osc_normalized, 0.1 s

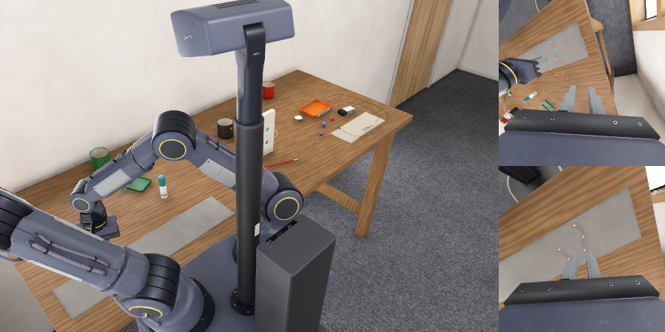R 384 179 91, -1 1 -100, 40 92 0, 16. L 470 373 235, 2 -35 -94, 45 84 -31, 23. Base. Camera -461 435 1011, 56 -56 -61, -70 -71 1

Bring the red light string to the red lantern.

[0.009, 0.005, -0.106, 0.000, 0.000, 0.000, 0.70, 0.000, 0.000, 0.000, 0.000, 0.000, 0.000, 0.58, 0.000, 0.000, 0.000]
